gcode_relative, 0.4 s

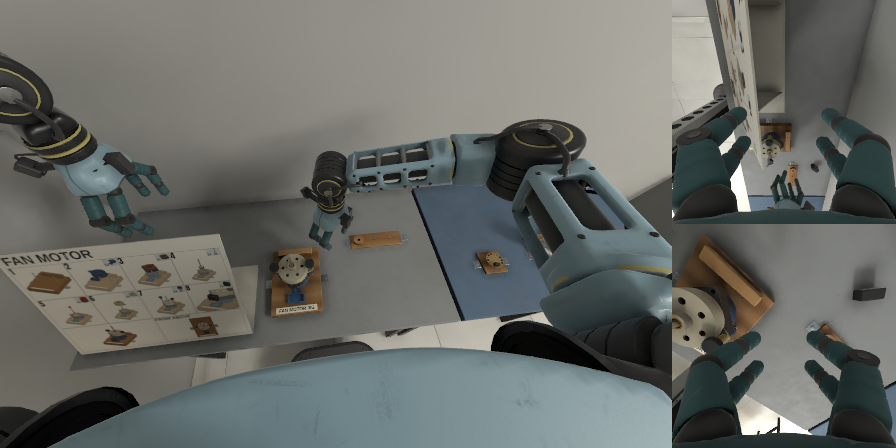R 426 -39 927, 0 1 -100, 68 -74 -1, 47, tips 19 -32 131, 19 31 131, -19 32 131, -19 -32 131. L 420 312 1115, 0 0 -100, 100 -3 0, 77, tips 18 47 131, 19 -47 131, -19 -47 131, -19 46 131. Base. Head -8 57. Camera 123 -8 1453, 53 -8 -84, -14 -99 0

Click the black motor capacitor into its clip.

T1 G91 G1 X73.8 Y-51.7 Z-20.4 A3.7 B-4.0 C3.9 S47.2
T2 G91 G1 X0.0 Y0.0 Z0.0 A0.0 B0.0 C0.0 S77.0
